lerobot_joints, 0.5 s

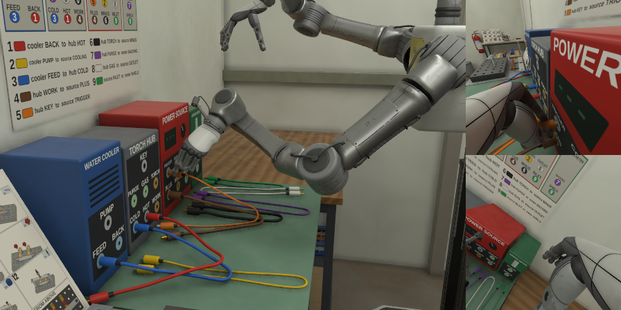R joints 95 42 -50 89 -113 100 -120, 634 -33 452, 0 0 -100, 100 0 0, 104, tips 9 -10 133, 25 112 135, 7 113 135, -11 113 131. L joints 41 24 -33 87 -5 -107 129, 750 287 133, 52 -2 -86, 0 -100 2, 2, tips 16 -38 134, 17 -65 136, 7 -49 68, -11 -46 60. Torso joints 739. Base. Camera 339 1410 507, 21 -94 -27, -97 -22 0
{"right_j1.pos": 95.2, "right_j2.pos": 42.2, "right_j3.pos": -49.9, "right_j4.pos": 89.0, "right_j5.pos": -113.1, "right_j6.pos": 100.5, "right_j7.pos": -119.8, "right_grip.pos": 100, "right_thumb_x.pos": 8.8, "right_thumb_y.pos": -10.0, "right_thumb_z.pos": 133.1, "right_index_x.pos": 24.9, "right_index_y.pos": 112.2, "right_index_z.pos": 134.9, "right_middle_x.pos": 6.5, "right_middle_y.pos": 112.7, "right_middle_z.pos": 135.4, "right_ring_x.pos": -11.4, "right_ring_y.pos": 113.1, "right_ring_z.pos": 131.4, "left_j1.pos": 41.2, "left_j2.pos": 23.5, "left_j3.pos": -32.6, "left_j4.pos": 87.2, "left_j5.pos": -5.0, "left_j6.pos": -107.1, "left_j7.pos": 128.6, "left_grip.pos": 2, "left_thumb_x.pos": 16.5, "left_thumb_y.pos": -38.1, "left_thumb_z.pos": 134.3, "left_index_x.pos": 16.7, "left_index_y.pos": -64.6, "left_index_z.pos": 135.9, "left_middle_x.pos": 7.2, "left_middle_y.pos": -48.5, "left_middle_z.pos": 67.7, "left_ring_x.pos": -10.7, "left_ring_y.pos": -46.4, "left_ring_z.pos": 60.4, "t1.pos": 739.1, "forward.pos": 0.0, "left.pos": 0.0, "turn_left.pos": 0.0}

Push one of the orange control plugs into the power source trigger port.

{"right_j1.pos": 95.0, "right_j2.pos": 42.0, "right_j3.pos": -50.0, "right_j4.pos": 88.4, "right_j5.pos": -113.3, "right_j6.pos": 100.2, "right_j7.pos": -120.2, "right_grip.pos": 100, "right_thumb_x.pos": 8.8, "right_thumb_y.pos": -9.9, "right_thumb_z.pos": 133.1, "right_index_x.pos": 24.9, "right_index_y.pos": 112.2, "right_index_z.pos": 134.9, "right_middle_x.pos": 6.5, "right_middle_y.pos": 112.7, "right_middle_z.pos": 135.4, "right_ring_x.pos": -11.4, "right_ring_y.pos": 113.0, "right_ring_z.pos": 131.4, "left_j1.pos": 43.0, "left_j2.pos": 23.0, "left_j3.pos": -32.6, "left_j4.pos": 83.2, "left_j5.pos": -4.5, "left_j6.pos": -104.9, "left_j7.pos": 128.7, "left_grip.pos": 0, "left_thumb_x.pos": 22.4, "left_thumb_y.pos": -79.5, "left_thumb_z.pos": 112.5, "left_index_x.pos": 25.8, "left_index_y.pos": -24.0, "left_index_z.pos": 112.9, "left_middle_x.pos": 7.1, "left_middle_y.pos": -48.1, "left_middle_z.pos": 67.2, "left_ring_x.pos": -10.7, "left_ring_y.pos": -46.3, "left_ring_z.pos": 60.5, "t1.pos": 739.1, "forward.pos": 0.1, "left.pos": 0.0, "turn_left.pos": 0.0}
